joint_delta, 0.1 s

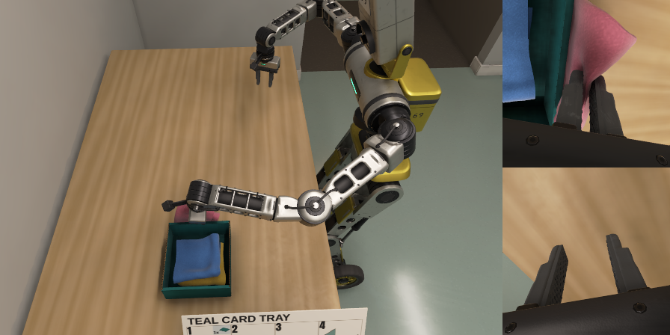R joints 69 81 -77 121 83 -85 -29, 345 -346 132, -1 0 -100, 93 -36 -1, 40. L joints 71 34 -61 54 84 -81 10, 610 252 137, 15 -34 -93, -8 -94 33, 9. Torso joints 436. Base. Camera 484 865 1128, -4 -61 -79, -100 7 0

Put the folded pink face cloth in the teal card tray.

L492509510480509504467497 B500500500
